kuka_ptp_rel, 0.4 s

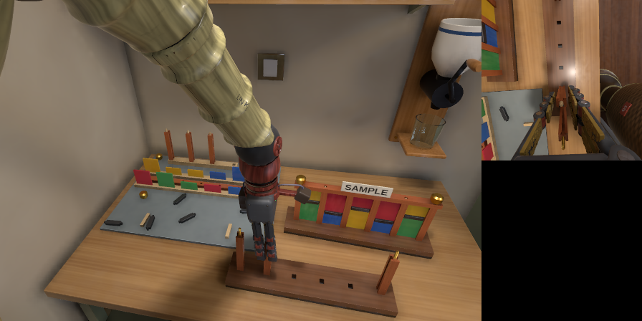R joints -6 -1 38 107 -9 34 -106, 488 26 941, 6 -8 -100, -88 -48 -1, 29. Torso joints 214. Base. Camera 119 -228 1490, 61 55 -57, 66 -75 -2

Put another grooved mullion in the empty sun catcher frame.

PTP_REL {A1 -0.05, A2 -0.72, A3 -0.65, A4 0.20, A5 0.23, A6 1.14, A7 -0.24}
